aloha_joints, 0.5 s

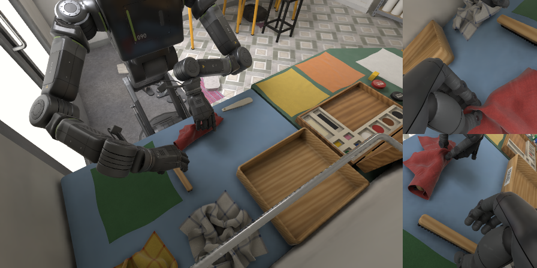R joints 65 35 -52 72 95 -85 -63, 535 -174 97, 0 0 -100, -3 100 0, 42, tips 15 18 124, 21 75 125, 4 75 126, -13 76 122, -27 77 109. L joints 48 18 -67 117 10 -98 64, 432 -3 62, 10 0 -99, -99 11 -10, 0, tips 15 -30 123, 21 -44 123, 4 -43 124, -12 -53 121, -28 -90 109. Torso joints 266. Base. Camera 824 -219 663, -50 28 -82, 52 85 -2
[0.840, 0.308, -1.168, 2.045, 0.172, -1.708, 1.125, 0.00, 0.015, -0.030, 0.123, 0.021, -0.044, 0.123, 0.004, -0.043, 0.124, -0.012, -0.053, 0.121, -0.028, -0.090, 0.109, 1.138, 0.607, -0.905, 1.265, 1.651, -1.481, -1.101, 0.44, 0.015, 0.018, 0.124, 0.021, 0.075, 0.125, 0.004, 0.075, 0.126, -0.013, 0.076, 0.122, -0.027, 0.077, 0.109, 0.266, 0.000, 0.000, 0.000]

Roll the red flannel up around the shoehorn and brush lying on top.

[0.799, 0.265, -1.227, 2.072, 0.015, -1.813, 1.234, 0.00, 0.016, -0.035, 0.121, 0.021, -0.041, 0.122, 0.004, -0.044, 0.124, -0.012, -0.052, 0.121, -0.028, -0.090, 0.109, 1.138, 0.607, -0.905, 1.265, 1.651, -1.481, -1.101, 0.44, 0.015, 0.018, 0.124, 0.021, 0.076, 0.125, 0.004, 0.075, 0.126, -0.013, 0.076, 0.121, -0.027, 0.077, 0.109, 0.266, 0.000, 0.000, 0.000]
